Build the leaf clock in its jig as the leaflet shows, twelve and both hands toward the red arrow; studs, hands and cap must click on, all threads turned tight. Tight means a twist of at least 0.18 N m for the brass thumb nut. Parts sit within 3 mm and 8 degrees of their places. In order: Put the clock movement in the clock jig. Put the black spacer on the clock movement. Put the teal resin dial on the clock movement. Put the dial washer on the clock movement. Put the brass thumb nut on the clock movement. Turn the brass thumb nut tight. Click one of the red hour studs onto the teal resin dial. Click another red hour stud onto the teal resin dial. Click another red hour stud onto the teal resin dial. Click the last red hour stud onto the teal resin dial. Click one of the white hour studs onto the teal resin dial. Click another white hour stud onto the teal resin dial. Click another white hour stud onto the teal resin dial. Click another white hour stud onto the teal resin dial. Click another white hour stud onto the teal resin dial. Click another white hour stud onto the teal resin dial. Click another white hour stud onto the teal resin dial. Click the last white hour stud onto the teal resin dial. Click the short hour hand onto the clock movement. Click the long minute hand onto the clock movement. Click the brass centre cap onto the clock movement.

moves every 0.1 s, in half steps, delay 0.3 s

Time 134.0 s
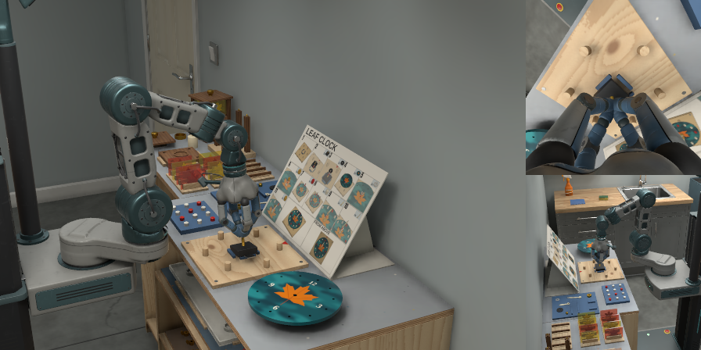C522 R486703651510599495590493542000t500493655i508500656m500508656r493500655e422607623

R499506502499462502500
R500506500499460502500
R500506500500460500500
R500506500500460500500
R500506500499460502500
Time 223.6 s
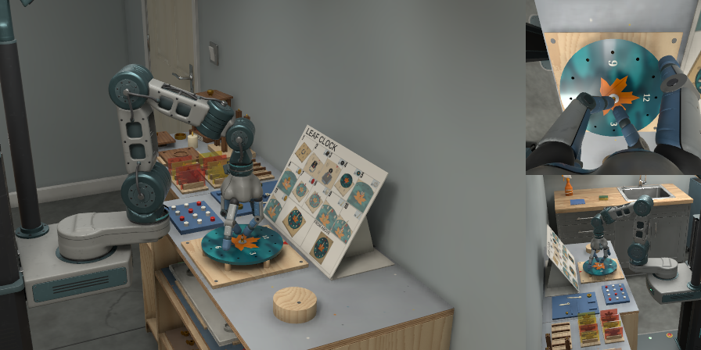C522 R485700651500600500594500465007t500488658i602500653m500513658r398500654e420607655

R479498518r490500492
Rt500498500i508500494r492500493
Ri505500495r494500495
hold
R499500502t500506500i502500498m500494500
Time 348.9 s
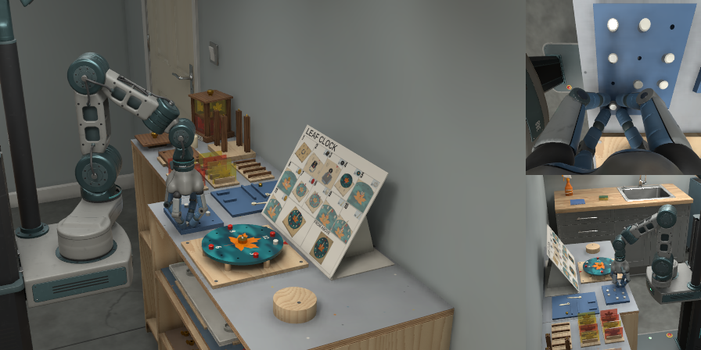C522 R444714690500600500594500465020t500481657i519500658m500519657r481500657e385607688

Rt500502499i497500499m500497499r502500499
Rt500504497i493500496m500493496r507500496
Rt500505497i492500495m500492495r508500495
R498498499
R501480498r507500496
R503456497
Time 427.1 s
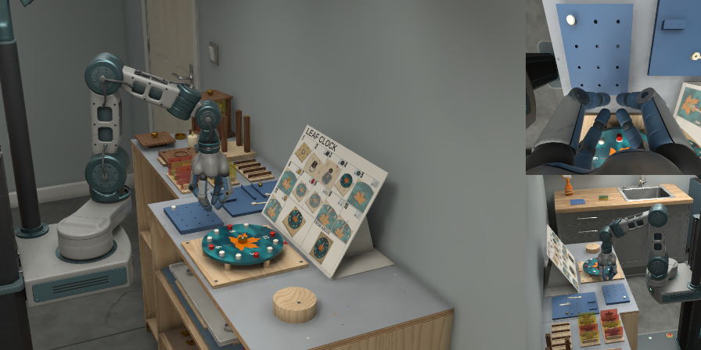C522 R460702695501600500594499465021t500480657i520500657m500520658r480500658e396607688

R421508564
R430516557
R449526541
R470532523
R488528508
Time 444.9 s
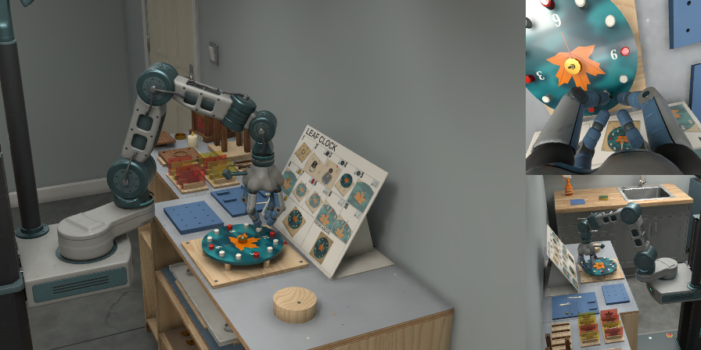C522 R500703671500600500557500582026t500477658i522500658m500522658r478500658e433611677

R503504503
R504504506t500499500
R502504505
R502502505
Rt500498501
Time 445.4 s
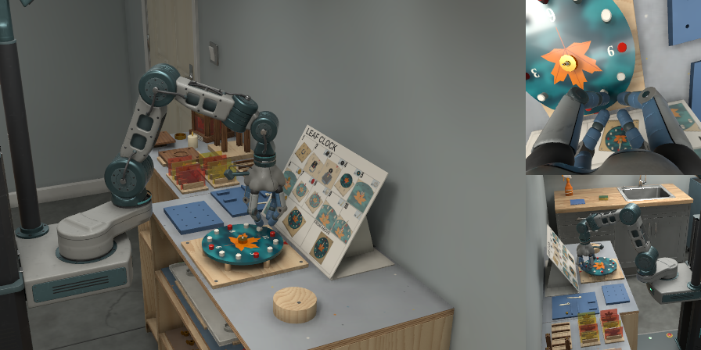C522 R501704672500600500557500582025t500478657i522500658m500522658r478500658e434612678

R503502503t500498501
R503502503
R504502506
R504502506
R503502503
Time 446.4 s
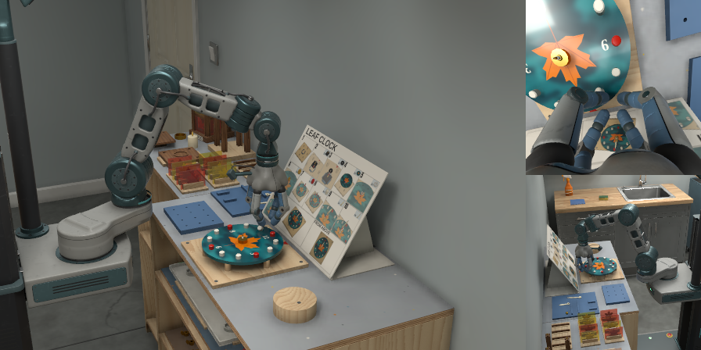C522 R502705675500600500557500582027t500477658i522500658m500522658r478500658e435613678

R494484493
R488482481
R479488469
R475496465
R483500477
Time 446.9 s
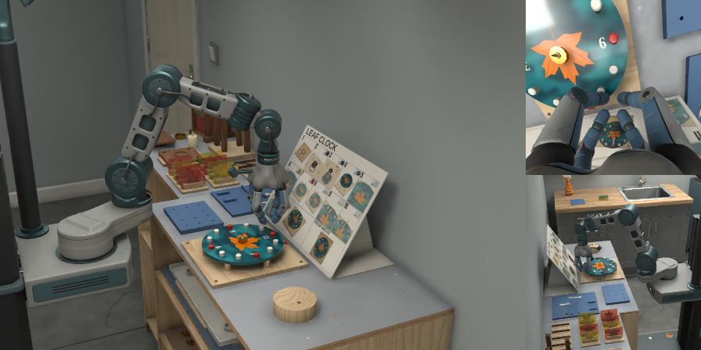C522 R503703676500600500557500582026t500478658i522500658m500522658r478500658e435613679

hold
hold
hold
R500508500t500506500i495500500m500495500r505500500
R500516500
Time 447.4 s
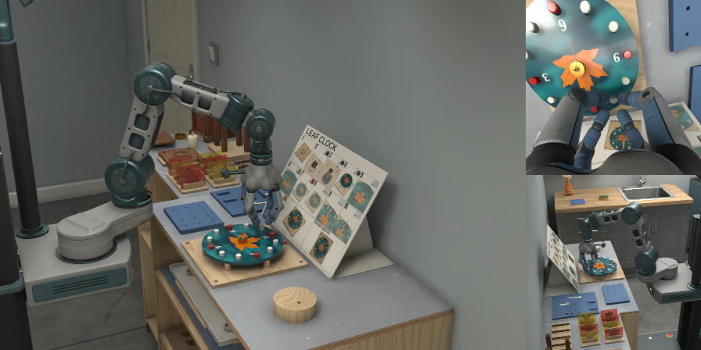C522 R498701669500600500557500582026t500478658i522500658m500522658r478500658e431611677

R500518500i495500500m500495500r505500500
R501516498t500503499i494500498m500494498r506500498
Rt500501500i498500500m500498500r502500500
R500504500
hold
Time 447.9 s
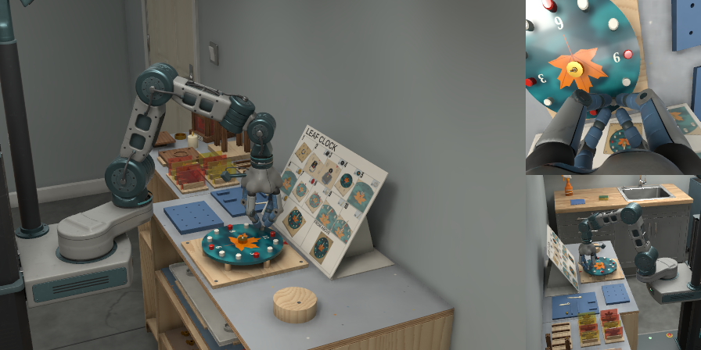C522 R498704669500600500557500582016t500483658i518500658m500518658r482500658e432611677

Rt500505500i496500500m500495500r504500500
Ri495500500r505500500
Rt500506500i495500500m500495500r505500500
Rt500506500i495500500m500495500r505500500
Rt500501500i494500500m500499500r506500500
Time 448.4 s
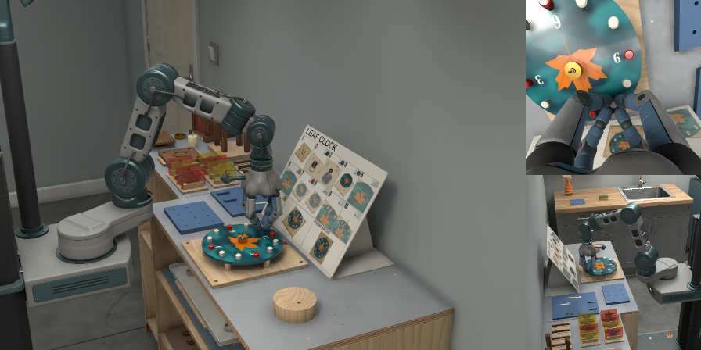C522 R498705669500600500557500582012t500485658i516500658m500516658r484500658e432612677

Rt500501499i498500499r507500499
Rt500505497i495500497m500494497r505500497
Rt500509496i490500494m500489495r509500494
R500504500r509500494
R500510500m500490495
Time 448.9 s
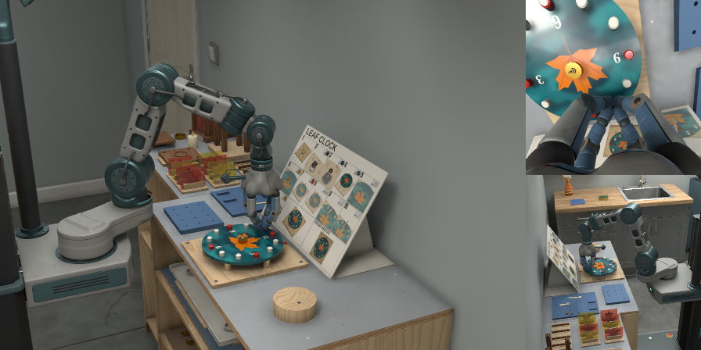C522 R498705669500600500557500582006t500488659i512500659m500513659r489500659e432612677

R500514500
R500520500
R500522500
hold
R500516500t500504498i495500498m500496498r504500498
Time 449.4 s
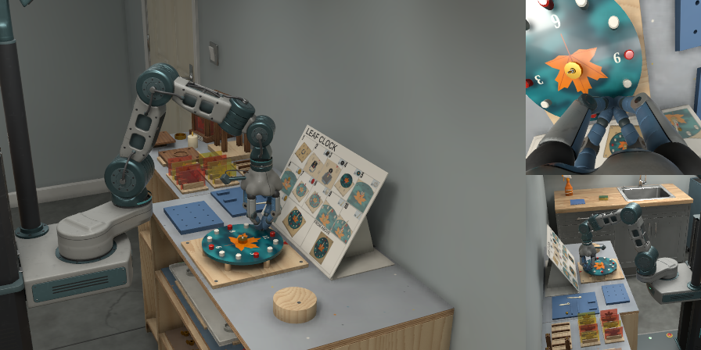C522 R498706669500600500557500582002t500490658i511500658m500511658r489500658e433612677

R500506500t500499500i501500500m500500501r501500500
R500504500t500498500i502500500m500502500r498500500
R500508500t500496500i504500500m500504500r496500500
R498510499t500492499i507500499m500508499r494500499
Rt500492499i507500499m500508499
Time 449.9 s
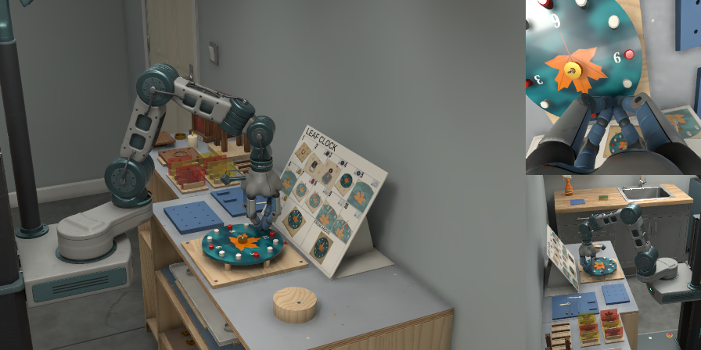C522 R498706669500600500557500582004t500489658i512500658m500512658r488500658e433612677

R500506500i506500499m500508499
Rt500499500i501500500m500503500
Rt500502500i499500500m500499500
Rt500504500i496500500m500497501r505500500
Rt500505500i496500500m500496500
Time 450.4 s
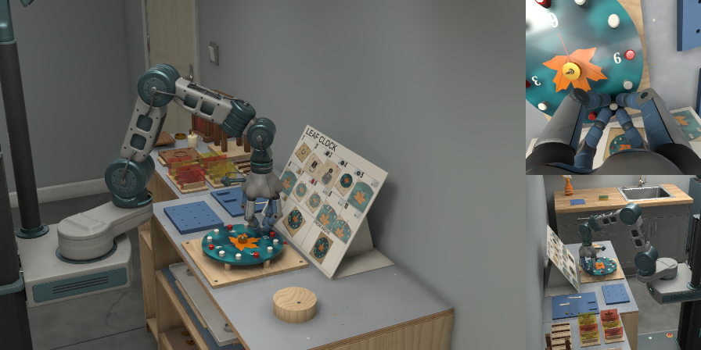C522 R498707669500600500557500582021t500480657i520500657m500520657r483500657e433612677

Rt500505500i496500500m500496500
Rt500505500i496500500m500495500r500500499
Rt500501500i498500500r499500500
Rt500501499m500500499r502500499
Rt500504497i495500497m500495497r507500497
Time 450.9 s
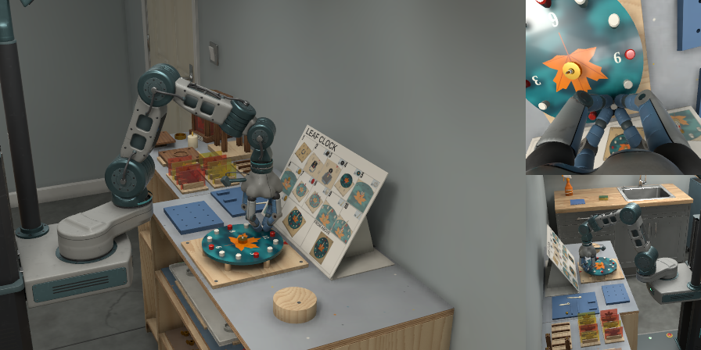C522 R498707669500600500557500582012t500486658i516500657m500516657r486500658e433612677

Rt500507496i491500495m500492495r511500495
Rt500506497r509500496
R500498500r509500496
R500494500
R500492500
R500488500t500506497i490500495m500491496r510500495
R500486500t500507497i489500495m500490495r512500494
R500486500i492500496m500492496r510500495
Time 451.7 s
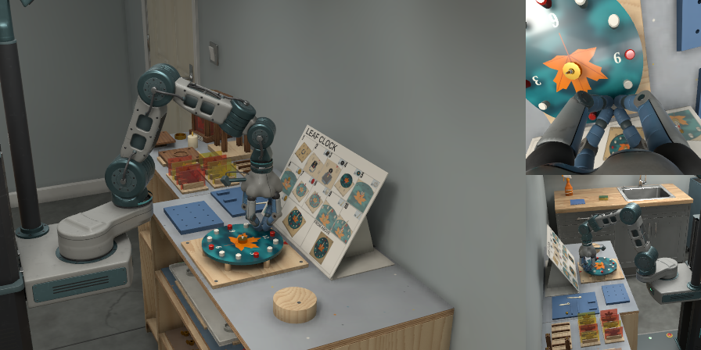C522 R498707669500600500557500582009t500487657i514500657m500514656r487500657e433612677

Ri493500496m500493496r509500495
Rt500501502i499500502m500500503r502500502
Rt500502502
Rt500503501m500499502r503500501
R499498502t500495500i506500500m500505500r494500499
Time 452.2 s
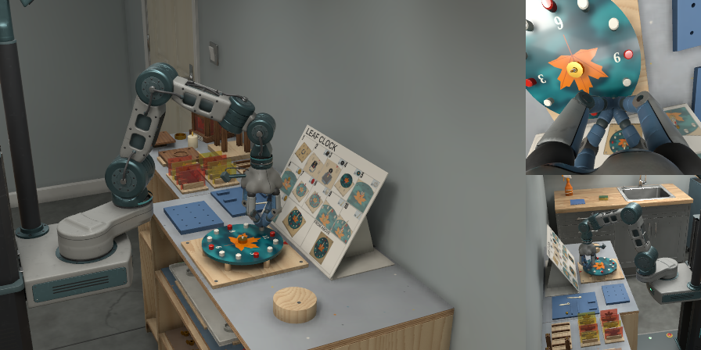C522 R498704669500600500557500582003t500489656i511500656m500511655r489500656e432611677

R496492511t500484500i514500499m500514499r485500498
R490488526500498500500m500513499
R478490554500494500500t500490500
R468494580500492500500t500497499
R462498597500492500500r499500500
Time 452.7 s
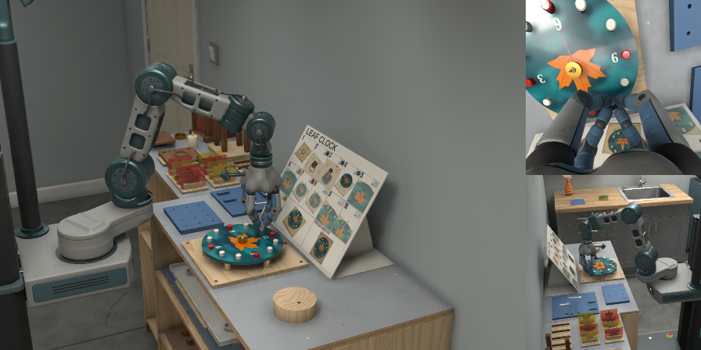C522 R498703670500600500557500582020t500480658i519500658m500519658r481500658e431611677

R463500601500494500500
R464502602500492500500
R470502600500492500500
R479502597500492500500
R489500592502492501500
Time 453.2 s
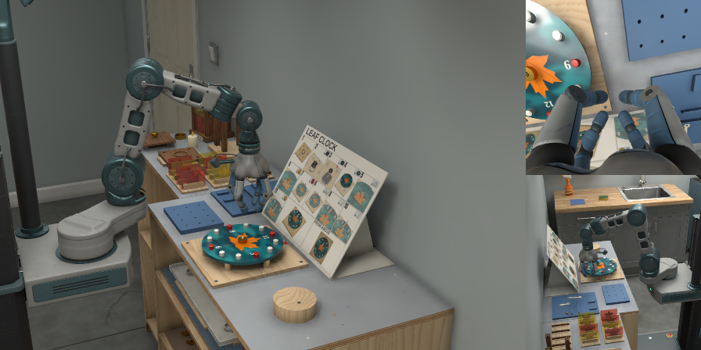C522 R489702693500600500552500586033t500474658i526500657m500526657r474500657e423610685

R503500589502492501500
R517502587502492501500
R532502586500492500500e540528542
R546502583500492500500
R558502579502492501500
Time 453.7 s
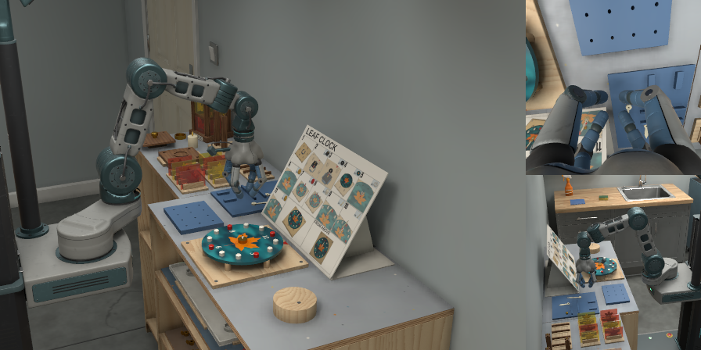C522 R486702719500600500545500589033t500474658i526500657m500526657r474500657e422611693

R570504575503492499500
R569512568503492499500
R557522559501492498500
R538530535501494498500
R520532516503496499500
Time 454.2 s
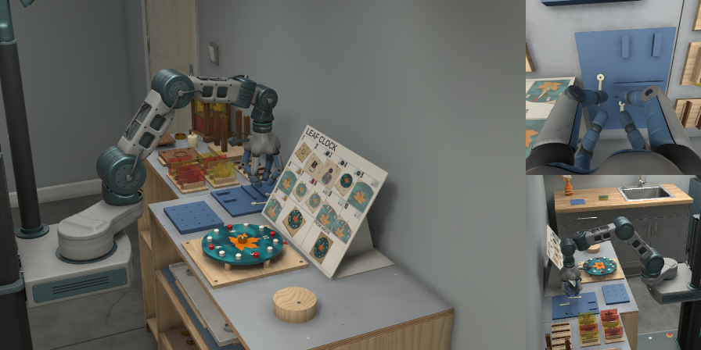C522 R500703741499600499539501592033t500474658i526500657m500526657r474500657e437621704

R508520503
R502508501
hold
hold
R503510499
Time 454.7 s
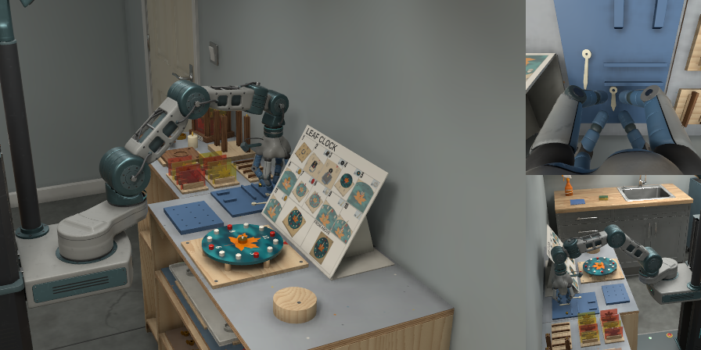C522 R507709748499600500535500594033t500474658i526500657m500526657r474500657e447631710

R503520499
R501526498
R500522500
R498512499t500504498i495500498m500495498r504500498
R496504499t500505500i496500500m500496500r504500500
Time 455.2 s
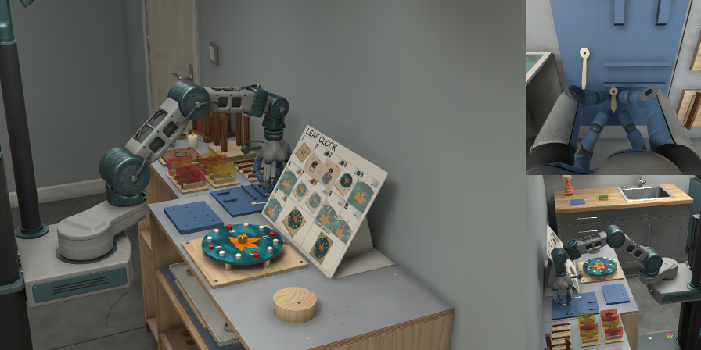C522 R507712748500600500535500594033t500474658i526500657m500526657r474500657e448631710

Ri496500500
R496500499i498500501m500498501r502500501
Rt500501499i497500499m500497499r502500499
Rt500504498i494500498m500494498r505500498
Rt500501500i499500500m500499500r501500500
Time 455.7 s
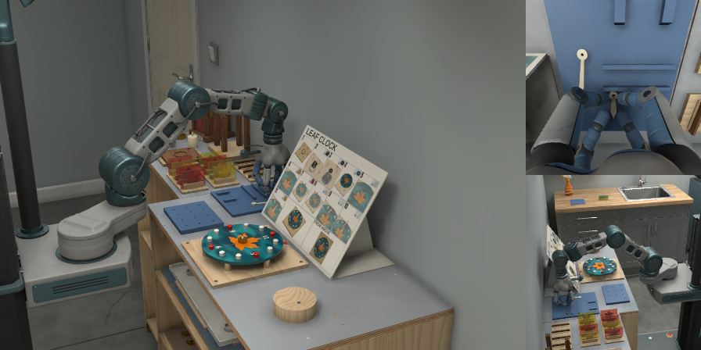C522 R506715747500600500535500594025t500478657i522500657m500522657r478500657e447631710

Rt500503499i496500498m500496498r504500498
Rr503500499
Rt500503499i497500499
hold
Rt500501500m500499500
Rt500498502i502500503m500502503r498500503
Rt500499501i500500501m500501501r499500501
Rt500498501i502500502m500502502r498500502
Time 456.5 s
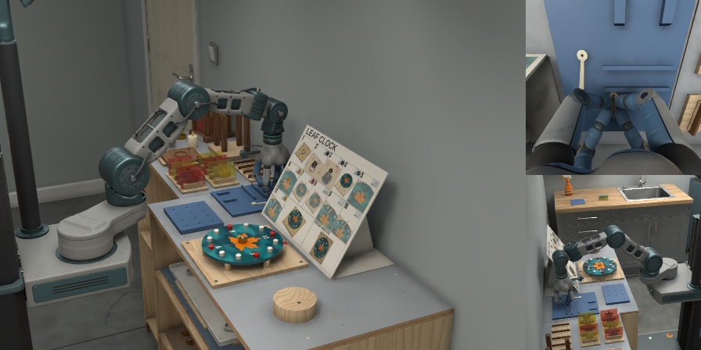C522 R506715747500600500535500594016t500482657i517500656m500517656r482500656e447631710

Rm500501501
hold
R504498501
R509498503
R513500505
R513502505
R509500503
R506500502
Rt500493500i508500500m500507500r493500500
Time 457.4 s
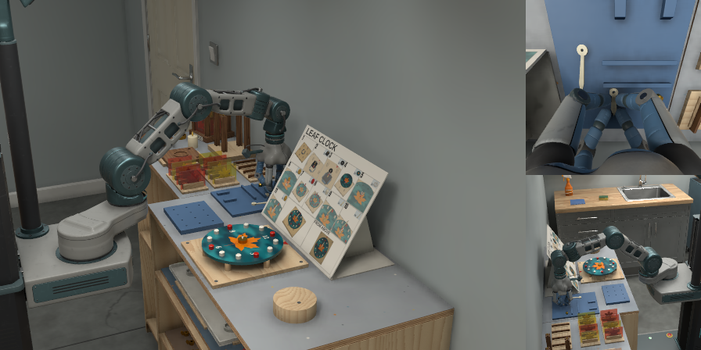C522 R508715748500600500535500594019t500481657i518500657m500519657r481500657e449633710

R502500501
R502498501
R502494501
R500490500500504500500t500493500i507500500m500507500r493500500
R500486500500514500500i506500500
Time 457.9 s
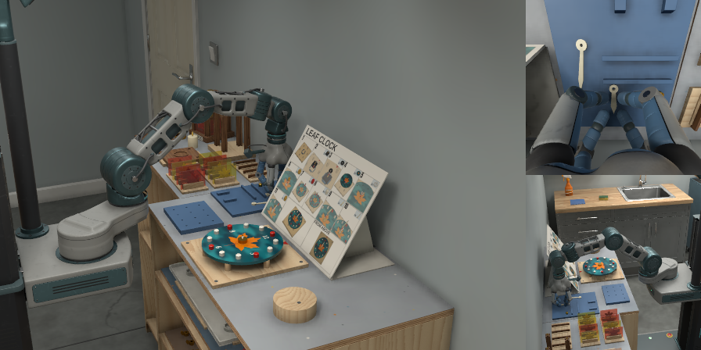C522 R509715749500600500535500594030t500475657i524500658m500524657r476500657e450634711

R500486500500524500500
R500490500497532501500
R502492501497536501500
R502494501499536502500
R502496501499536502500
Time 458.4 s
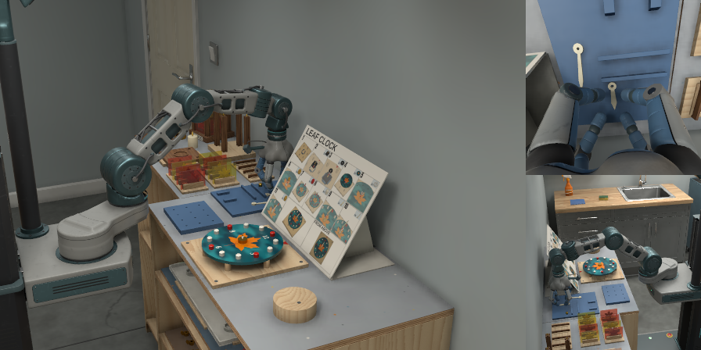C522 R510712749500600500547500588044t500468657i531500658m500531657r469500657e450633710

R502496501497538501500
R502496501497538501500
R502496501499538502500
R502498501499536502500
R504498501499536502500
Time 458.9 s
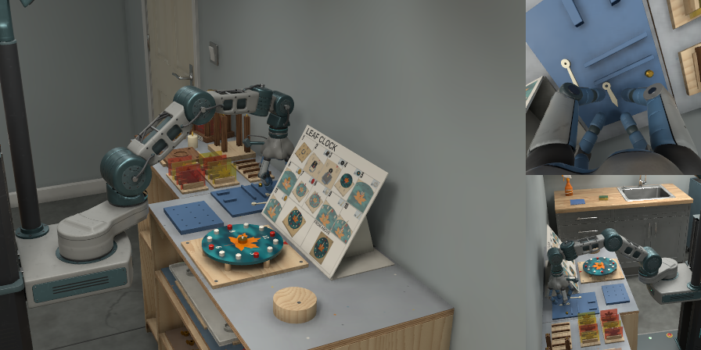C522 R510711749498600498572503569045t500468657i532500658m500531657r468500657e451635711

R502498501499528502500e503512503
R501500498500514500500
R500502500500504500500
R500500500
hold
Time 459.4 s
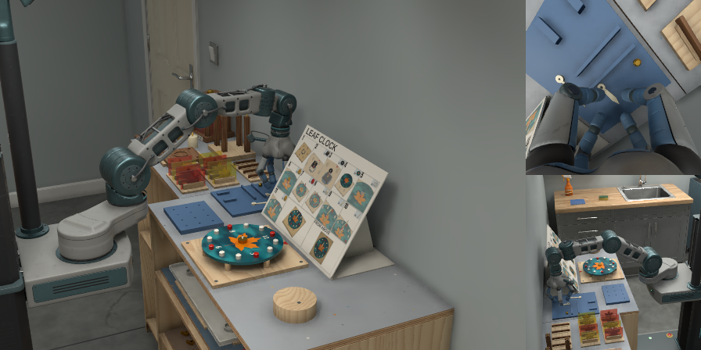C522 R510710749496600498591504542045t500468657i532500658m500531657r468500657e452638712

R498500499500492500500t500504500i495500500m500495500r504500500
R496500499501478498500
R497502497501468498500i495500500r504500500
R493502495501464498500t500504500i496500500m500496500r504500500
R492502497503464499500t500501500i498500499m500498499r502500499
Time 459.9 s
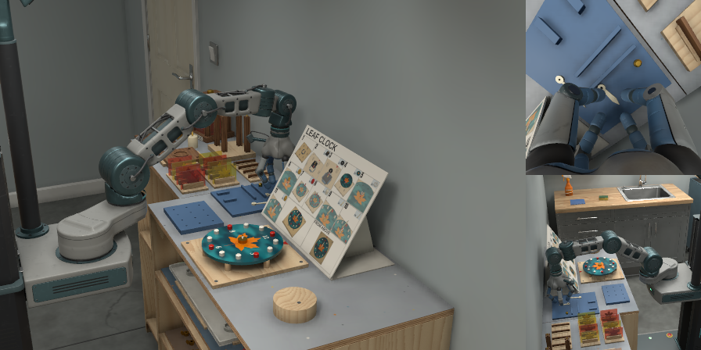C522 R510710749496600498589504545041t500470657i530500658m500530657r470500657e452638712

R492502497503464499500t500503499i494500498m500494498r506500498
R495502496501464498500t500501500i497500499m500498499r502500499
R492502497501466498500t500503499i494500498m500495498r505500498
R492502497501466498500r503500499
R493502495501464498500t500500501i501500501m500501501r499500501
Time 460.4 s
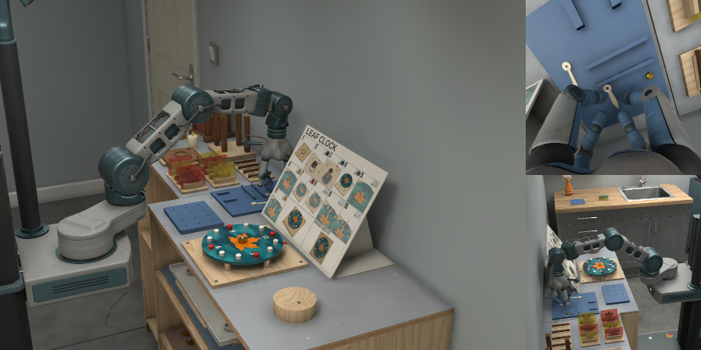C522 R509711748498600499570502572031t500474657i524500657m500524656r475500656e449634711

R495504496500466500500t500501500i498500500m500498500r502500500
R494504498502468501500t500498501i504500502m500504502r496500502
R496510499503474499500t500500501i504500501r498500501
R498520499
R498520499t500501500i499500500m500499500r501500500
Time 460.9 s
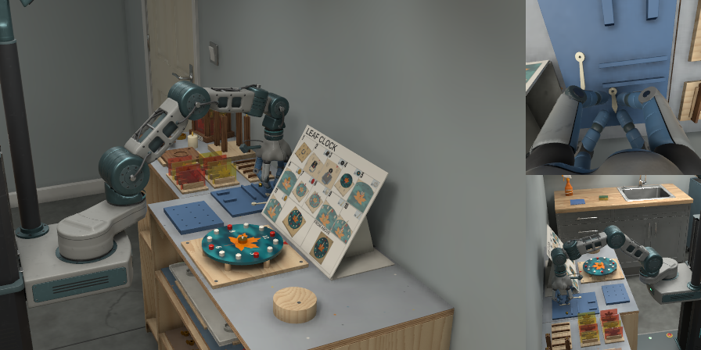C522 R507712748500600499543501590027t500476657i521500656m500521656r478500656e447632710

R496510499t500504498i493500498m500494498r506500498
Rt500506500i496500501m500496501r503500501
R496500499t500504500i497500501m500497501r503500501
Rt500503501m500499501r502500501
R499500497t500502499i495500499m500496499r504500499
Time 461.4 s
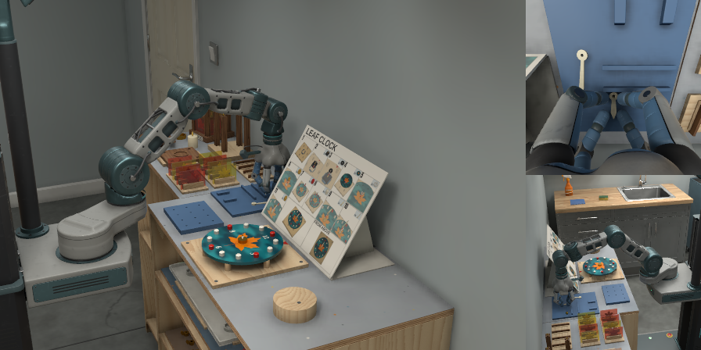C522 R506715747500600500535500594025t500477657i521500656m500521656r478500656e447631710

Rt500504498i493500497m500493497r506500497
Ri493500497
Rr504500498
R501500503i499500499m500499500r501500500
R505500504t500500501
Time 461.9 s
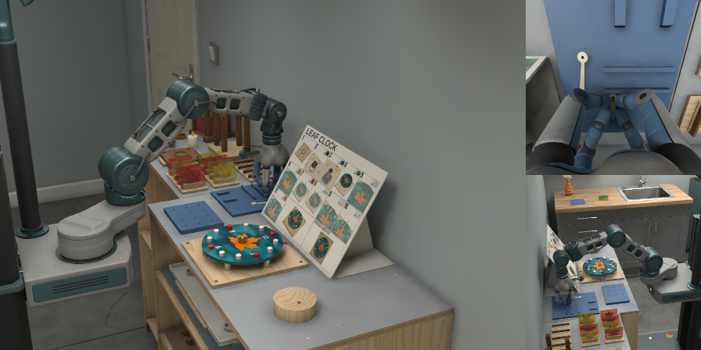C522 R506715747500600500535500594015t500482656i516500656m500516656r483500656e447630710

R509500503i499500500m500501501
R510500502
R509500503
R509502505
R507502505t500501499i498500499m500499499r501500500
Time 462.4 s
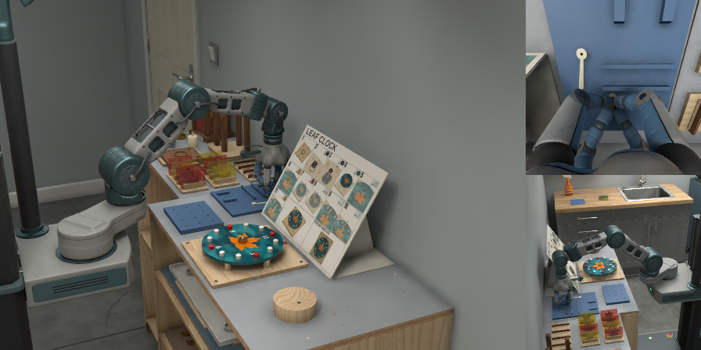C522 R507715748500600500535500594012t500483656i515500656m500514656r485500655e447631710

hold
Rm500499500
Rt500501500
hold
R502500501t500502500i497500499m500499500r501500500
Rt500502499m500498499
R500498500t500501499i498500499m500499499
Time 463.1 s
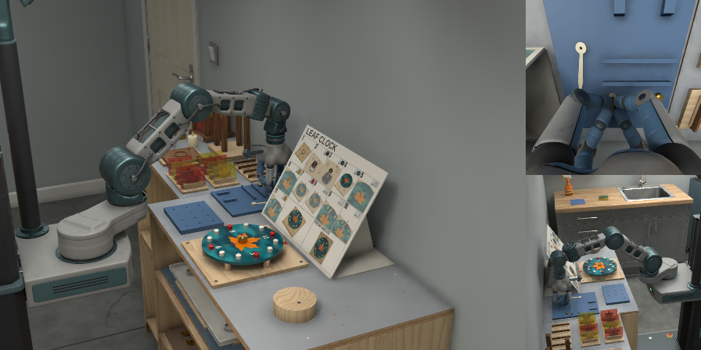C522 R508715748500600500535500594012t500483656i514500656m500514655r486500655e449633711

Rt500498500i502500500m500504501r497500501
Rt500495501i507500501m500508502r493500502
Rt500494502i509500502m500510503r491500503
Rm500507502r493500502
hold
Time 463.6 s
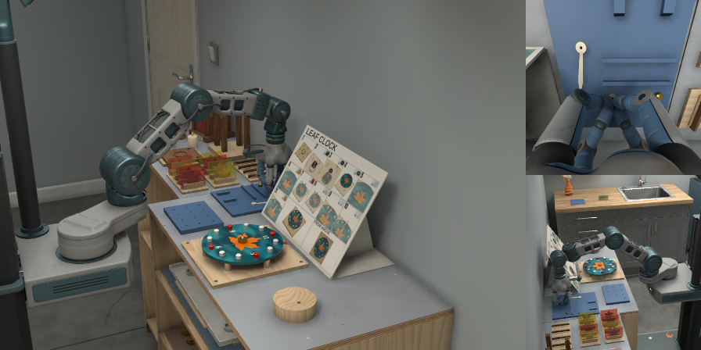C522 R509715749500600500535500594010t500484656i514500656m500512655r486500655e449633711

R501500498t500490500i510500500m500511500r486500501
R501498498m500510500r484500501
R501492498500504500500i508500500r484500500
R502484501499512502500r492500500
R502482501497522501500r501500500
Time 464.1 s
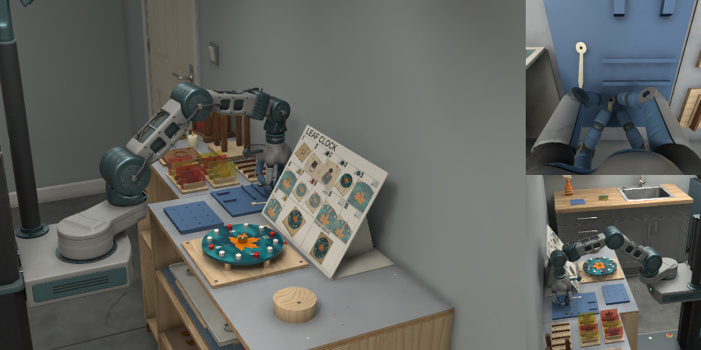C522 R508714748500600500535500594028t500477658i523500658m500523658r478500657e449633710

R502488501497532501500r504500500
R502492501499538502500
R502496501499538502500
R504496500499538502500r501500500e502514505
R504496501497538501500r501500500
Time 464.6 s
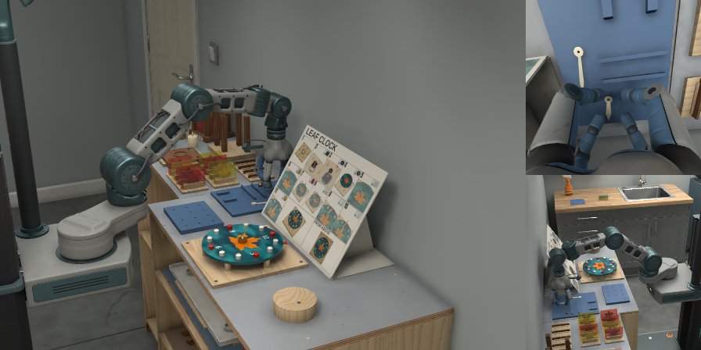C522 R509711748499600499549501587044t500469658i531500658m500532658r466500658e449633711

R504498501497538501500
R506498502499538502500
R506498500499540502500
R504498500497540501500
R502500501499530502500
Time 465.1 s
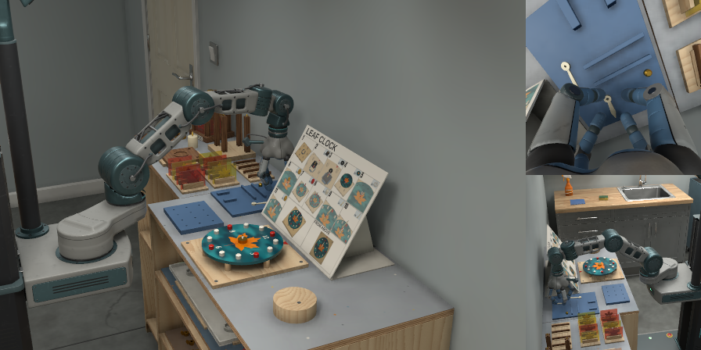C522 R510710749498600498577503564044t500469658i531500658m500532658r468500658e450636712

hold
R501500498500502500500
hold
hold
hold
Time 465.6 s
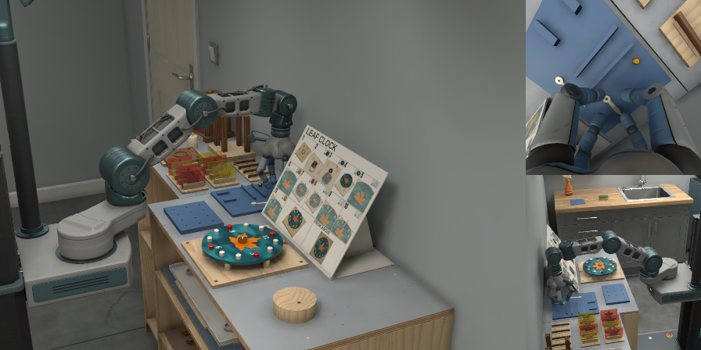C522 R511710749496600498592505539044t500469658i531500658m500532658r468500657e452638712

R507506498500508500500
R515512495500516500500
R518516492500518500500
R515516493500514500500
R508516496500508500500
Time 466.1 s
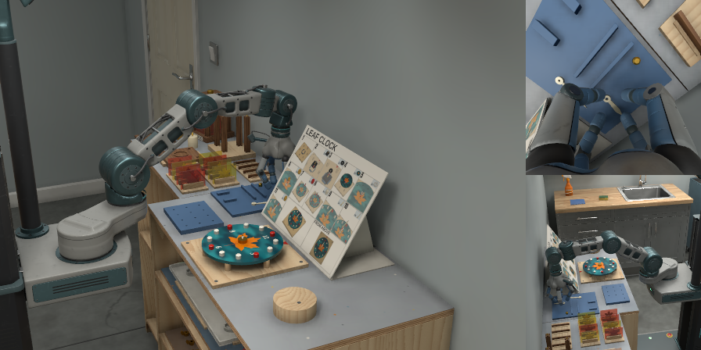C522 R511710749496600498593504538044t500469658i531500658m500532658r468500657e453639712

R505516498
R503512499
hold
R498504499500500500500
hold
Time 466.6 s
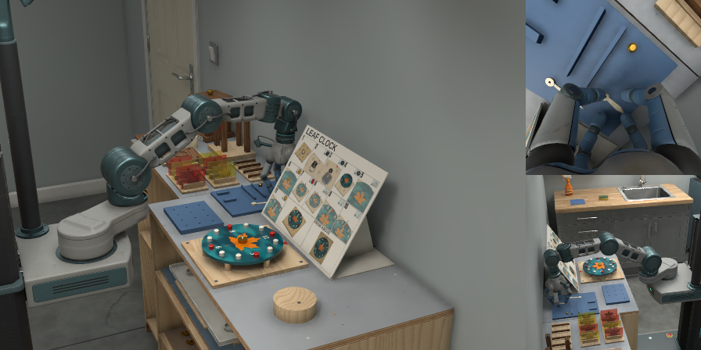C522 R514715747496600498596505528044t500469658i531500658m500531657r468500657e456642711

Rm500502501
Rt500505500i495500500m500496501r505500500
hold
Rt500505500i495500500r505500500
Rt500502499i498500499m500497499r502500499
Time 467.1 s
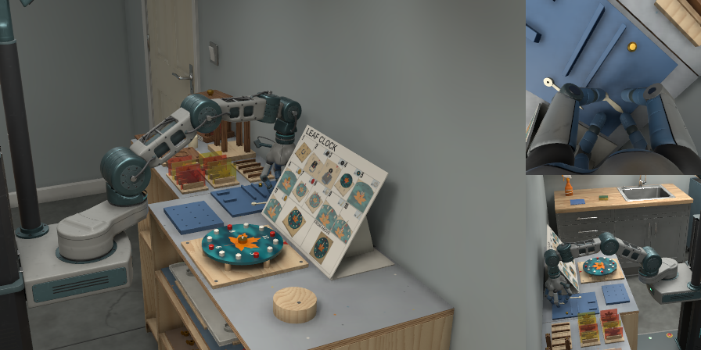C522 R514715747496600499596504527043t500469658i531500658m500531657r468500658e455641711

Rt500505498i495500498m500492497r505500498
Rt500506497i494500497m500491496r506500497
hold
hold
R500504500
R500496500
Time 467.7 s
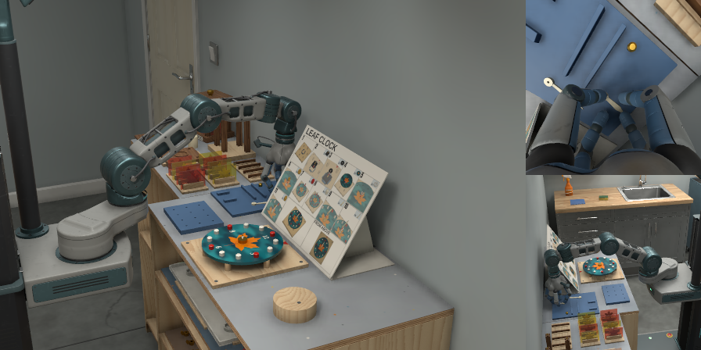C522 R514715748496600499596504527039t500471658i524500656m500529658r476500656e455641712

R500486500
R499478497
R499476497
R500486500
hold
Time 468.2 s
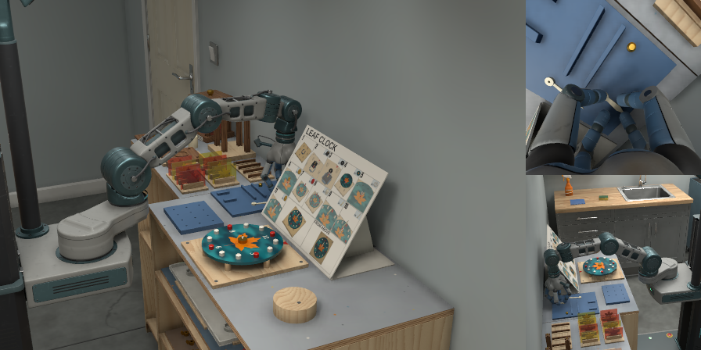C522 R514714748496600499596504527039t500471657i521500655m500529657r479500655e455641711

R500500500
hold
R500496500
R496476499
R491456495
R480448486500498500500
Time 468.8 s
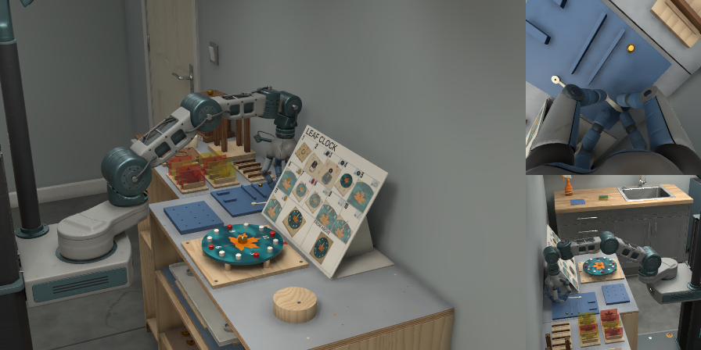C522 R514710747496600499596504528039t500471657i521500655m500529657r479500655e455640711

R466454477500496500500
R450466469
R434478459500496500500e426446486
R423488448
R415496443499496502500
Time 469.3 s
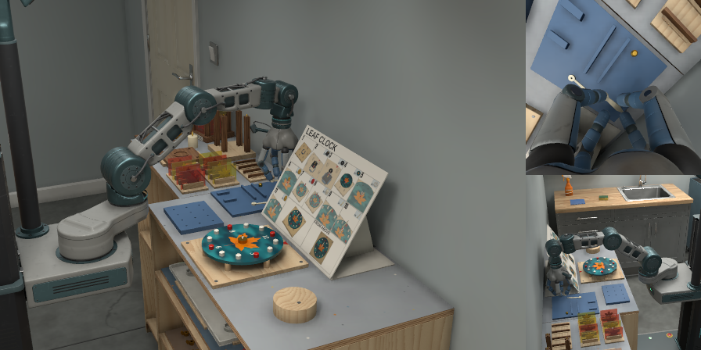C522 R510701745496600499596504529039t500471657i521500655m500529657r479500655e450633709

R417500437
R426500436497498501500
R439498435497496501500
R451500431
R466500425497496501500
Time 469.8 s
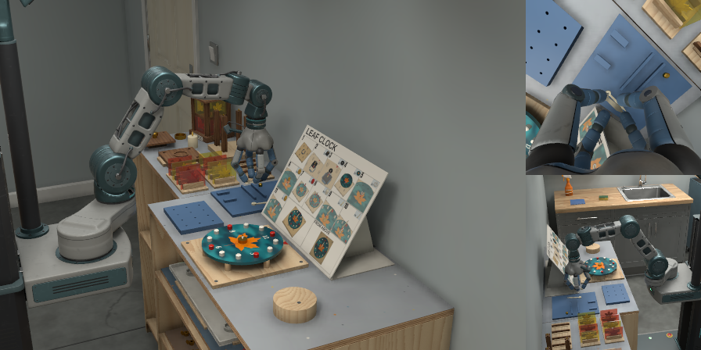C522 R490698731496600500595504532039t500471657i521500655m500529657r479500655e428618701

R477500423
R489500419499498502500
R500500415499498502500
R511500408499496502500
R519500403497496501500
